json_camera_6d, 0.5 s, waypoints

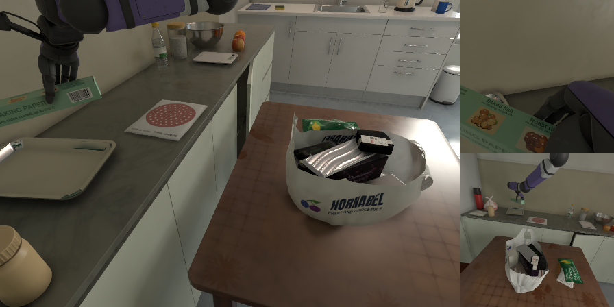R -428 -142 610, -29 88 38, -50 -47 73, 43, tips 16 19 122, 21 76 123, 4 77 122, -12 76 120, -28 78 107. Base. Camera 455, -2 -80 -61
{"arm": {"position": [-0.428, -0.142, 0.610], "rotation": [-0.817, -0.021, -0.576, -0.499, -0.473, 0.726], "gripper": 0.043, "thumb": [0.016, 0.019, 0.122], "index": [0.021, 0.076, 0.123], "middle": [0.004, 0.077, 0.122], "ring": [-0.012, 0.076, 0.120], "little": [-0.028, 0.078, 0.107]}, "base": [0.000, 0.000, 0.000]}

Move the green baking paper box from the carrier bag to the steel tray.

{"arm": {"position": [-0.426, -0.072, 0.664], "rotation": [-0.815, -0.023, -0.580, -0.500, -0.479, 0.722], "gripper": 0.029, "thumb": [0.015, 0.048, 0.112], "index": [0.021, 0.061, 0.120], "middle": [0.005, 0.070, 0.121], "ring": [-0.013, 0.073, 0.120], "little": [-0.026, 0.078, 0.107]}, "base": [0.000, 0.000, 0.000]}
